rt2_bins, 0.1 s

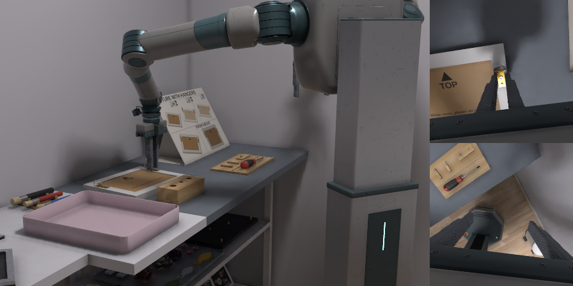R 489 -180 296, 0 0 -100, 0 -100 0, 128. L 613 434 39, -1 0 -100, 54 -84 0, 18. Base. Camera -1403 1071 580, 89 -40 -21, -40 -91 0

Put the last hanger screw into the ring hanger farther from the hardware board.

0 128 128 128 128 128 128 0 129 128 133 128 128 128 218 128 128 128
